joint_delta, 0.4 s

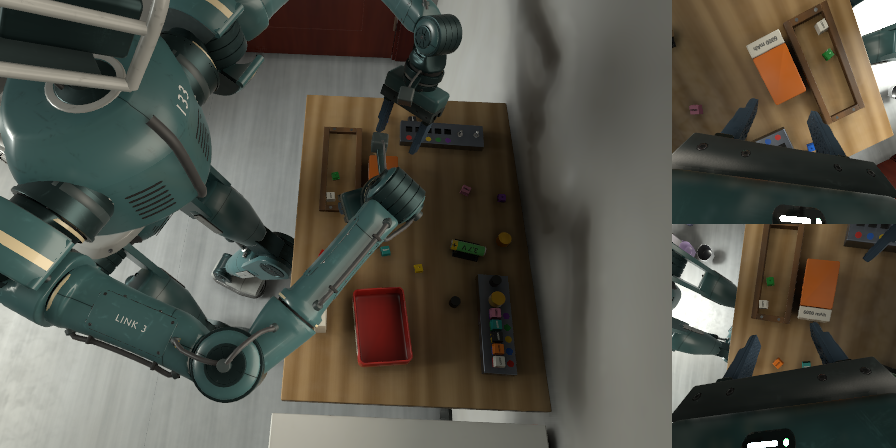R joints 83 -1 -78 77 104 -85 122, 381 147 97, -32 33 -89, 70 71 1, 70. L joints 104 80 -102 113 111 -82 107, 374 316 82, -5 -34 -94, -97 24 -3, 70. Torso joints 306. Base. Camera 513 -245 841, -19 40 -90, 89 46 2

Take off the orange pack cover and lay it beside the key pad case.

R436482518420480613567500 L463544503610446682857500 B500500500
